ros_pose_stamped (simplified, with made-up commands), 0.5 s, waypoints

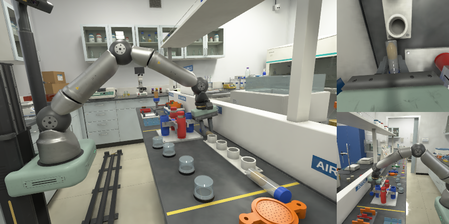R 686 -37 22, 16 0 -99, -99 1 -16, 27. Camera 342 -735 283, 22 96 -20, 97 -23 -5
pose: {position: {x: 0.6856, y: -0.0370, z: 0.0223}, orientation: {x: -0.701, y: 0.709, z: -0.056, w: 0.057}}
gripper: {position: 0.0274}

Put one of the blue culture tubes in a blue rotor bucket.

pose: {position: {x: 0.6841, y: -0.0388, z: 0.0747}, orientation: {x: -0.724, y: 0.685, z: -0.054, w: 0.059}}
gripper: {position: 0.0186}
